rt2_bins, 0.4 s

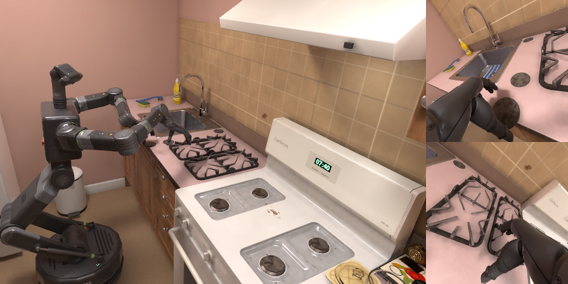R 572 -278 1032, 0 0 -100, 99 -17 0, 96, tips 15 -12 123, 21 106 124, 4 106 125, -13 107 122, -28 104 102. L 491 3 955, 30 -6 -95, -72 -67 -19, 95, tips 15 13 123, 21 -97 125, 4 -97 125, -11 -42 110, -28 -94 108. Base. Camera -37 -1703 1756, 46 78 -42, 87 -48 5

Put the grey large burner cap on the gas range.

0 128 128 128 128 128 128 0 128 128 128 128 128 128 128 128 128 128 128 128 128 128 128 128 128 128 121 117 155 3 128 128 128 128 128 128 128 128 128 128 128 128 128 128 128 128 128 128
